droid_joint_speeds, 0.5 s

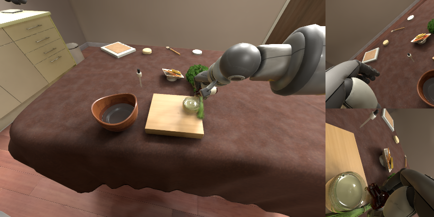R joints 128 47 -104 122 -125 66 -129, 641 -112 87, 13 -21 -97, 87 50 0, 14, tips 13 21 104, 17 47 106, 3 47 106, -11 53 102, -24 53 92. L joints 151 73 -71 122 98 -104 50, 504 284 359, 0 0 -100, -100 0 0, 81, tips 13 10 103, 18 -89 104, 3 -90 105, -11 -90 102, -24 -88 86. Torso joints 154. Camera 286 6 384, 67 5 -74, 8 -100 0

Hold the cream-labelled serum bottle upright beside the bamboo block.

[0.00, 0.00, 0.00, 0.00, 0.00, 0.00, 0.00, 1.00, 0.000, 0.000, 0.000, 0.000, 0.000, 0.000, 0.000, 0.000, 0.000, 0.000, 0.000, 0.000, 0.000, 0.000, 0.000, 0.00, 0.00, 0.00, 0.00, 0.00, 0.00, 0.00, 0.00, 0.000, 0.000, 0.000, 0.000, 0.000, 0.000, 0.000, 0.000, 0.000, 0.000, 0.000, 0.000, 0.000, 0.000, 0.000, 0.000]
